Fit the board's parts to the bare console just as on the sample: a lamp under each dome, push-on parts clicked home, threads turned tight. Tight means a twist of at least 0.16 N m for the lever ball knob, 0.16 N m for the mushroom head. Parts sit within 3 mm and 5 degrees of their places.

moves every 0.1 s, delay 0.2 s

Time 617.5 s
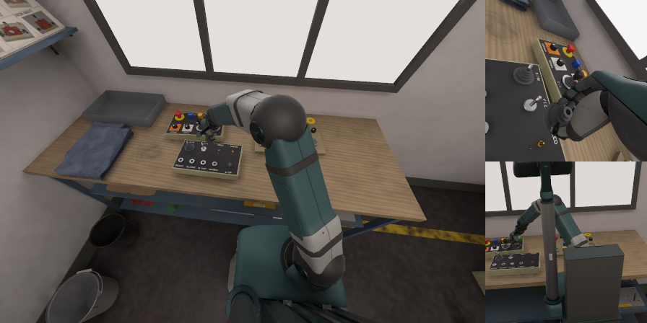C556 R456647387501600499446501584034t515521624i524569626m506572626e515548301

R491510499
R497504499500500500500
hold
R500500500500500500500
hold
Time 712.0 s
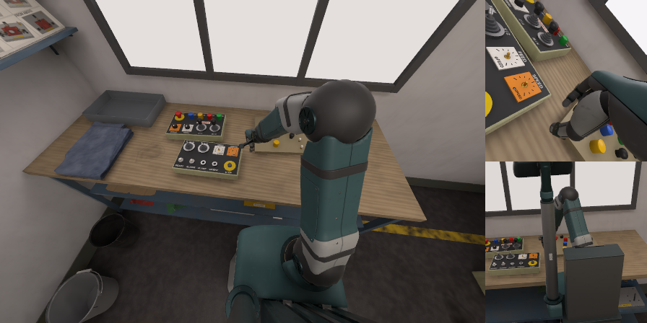C556 R516655380499600500482500598021t515522624i515572625m506543574e538537295

R572500515500515499500
R572500514500515499500
R571501514500514500500
R571501514500514500500
R570502513500513499500
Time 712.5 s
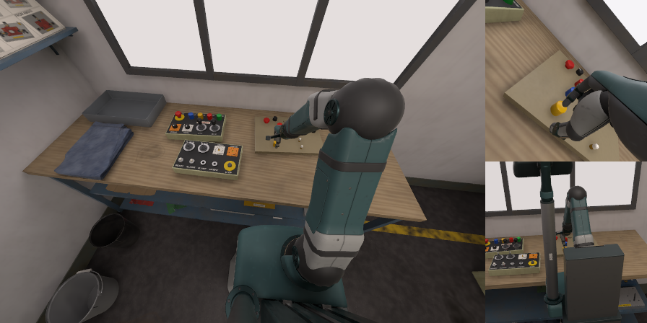C556 R551656386499600500508500600021t515522624i515572625m506543574e549539298

R563504511500511499500
R553507509500509499500
R537512507501507500500
R522515504501504500500
R511511501
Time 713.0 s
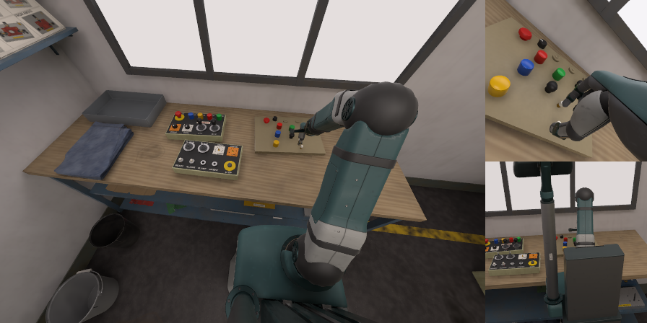C556 R581658392500600500528500596021t515522624i515572625m506543574e560544304

hold
hold
hold
R500510500500500500500t500505500i500495500
R500519500
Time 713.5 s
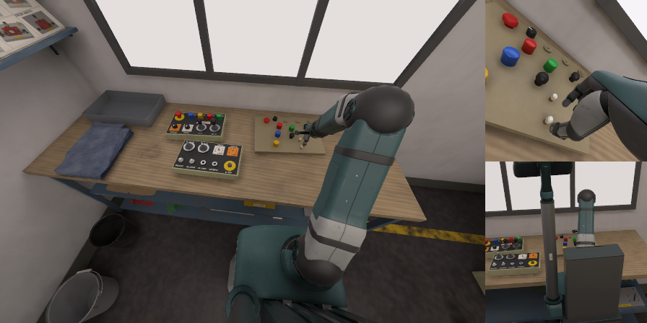C556 R585661393500600500530500595021t515522624i515572625m506543574e561546305

R500522500t500505500i500495500
R500519500t500505500i500495500
R500513500t500504500i500495500
R500507500t500504500i500495500
Rt500504500i500495500
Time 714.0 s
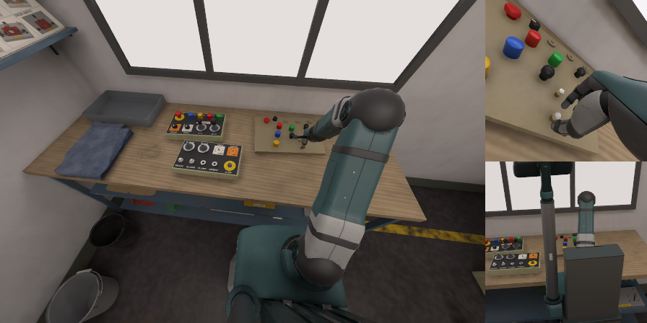C556 R585670392500600500530500595011t515528624i515566625m506543574e563550310

Rt500504500i500495500
Rt500505500i501495500
Rt500505500i501495500
Rt500501500i500497500
Rt500504498i500495498
